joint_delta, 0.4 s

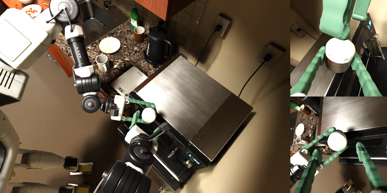R joints 114 0 -68 60 -70 6 -75, 640 167 1266, 12 67 -73, 76 -53 -36, 88. L joints -46 139 40 129 4 -71 -105, 653 234 1202, 96 -7 -26, -23 -70 -68, 59. Torso joints 527. Camera 629 -47 1912, 1 46 -89, 100 0 1

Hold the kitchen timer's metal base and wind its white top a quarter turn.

R502497500503503497504500 L503500506507491496507490 T499
